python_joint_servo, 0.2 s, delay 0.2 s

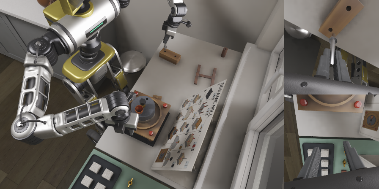R joints 81 51 -75 107 -93 99 119, 429 -220 233, 0 0 -100, 89 45 0, 46. L joints 67 98 -87 131 92 -79 61, 221 353 141, -22 -13 -97, 49 -87 0, 9. Torso joints 460. Base. Camera 716 -427 1033, -36 40 -85, 78 62 -3
right.servo_j([1.412, 0.892, -1.311, 1.872, -1.628, 1.732, 2.069])
right.gripper.move(0.046)
left.servo_j([1.164, 1.704, -1.527, 2.284, 1.607, -1.385, 1.071])
left.gripper.move(0.009)
torso.move(0.460)
base.move(0.000, 0.000, 0.000)

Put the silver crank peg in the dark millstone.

left.servo_j([1.281, 1.436, -1.429, 2.329, 1.698, -1.547, 1.331])
left.gripper.move(0.000)
